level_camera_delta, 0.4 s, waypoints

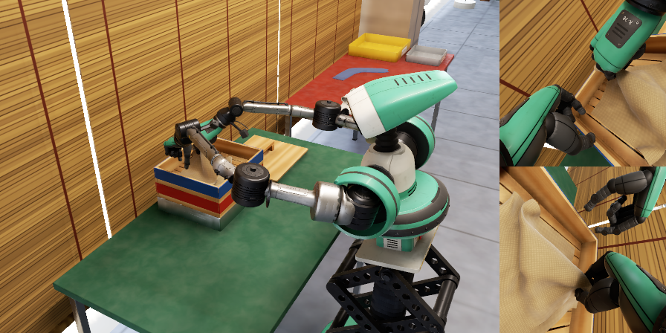R -189 898 1623, -30 88 38, -79 -1 -61, 0, tips 15 41 123, 16 56 125, 7 45 63, -10 43 56, -22 42 51. L -239 867 1492, -1 100 9, 52 8 -85, 22, tips 15 -21 124, 15 -73 125, 6 -43 74, -10 -40 66, -22 -39 60. Base. Camera 1095, 0 51 86, 100 1 0

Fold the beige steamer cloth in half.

R519429499498493496500t501505499i501492498m500499501r500500500l501499501 L512485465503510493501t500500500i499499500m500500500r500500500l500500500 B500500500
